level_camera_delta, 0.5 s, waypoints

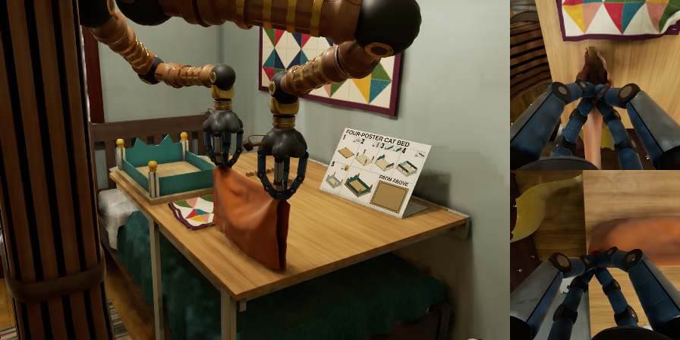R 77 399 1123, 0 100 0, 23 0 97, 4, tips 0 -10 178, 16 0 179, -1 14 177, -13 -2 180. L -100 399 1408, 0 100 0, 23 0 97, 5, tips 0 10 179, 13 1 179, 0 -15 179, -16 -1 178. Base. Camera 645, 0 29 96, 100 -2 0

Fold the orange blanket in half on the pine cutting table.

R540532524500500500496t500523483i464500474m501468477r538501471 L541532526500500499495t500474482i465499473m500534475r535501475 B500500500
